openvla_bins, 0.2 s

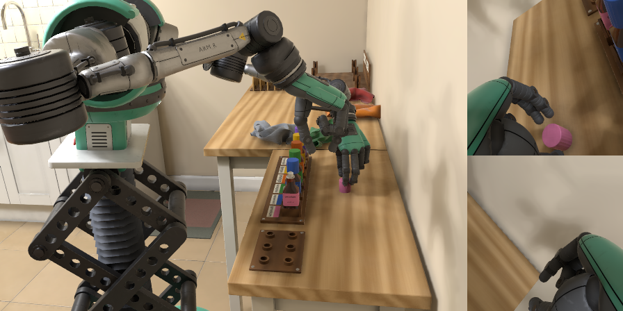R 151 -17 782, 7 93 36, 99 -10 7, 11, tips 15 29 124, 15 65 126, 6 44 74, -10 40 66, -21 39 60. L 284 53 1170, 6 93 36, -10 -35 93, 40, tips 15 -20 125, 24 -74 126, 6 -74 125, -10 -40 66, -21 -39 59. Camera 524, -7 -93 -35

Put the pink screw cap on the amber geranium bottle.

128 128 128 128 128 128 27 128 128 128 128 128 128 128 128 128 128 128 128 128 128 128 129 135 131 128 128 128 106 128 128 128 128 128 128 128 128 128 128 128 128 128 128 128
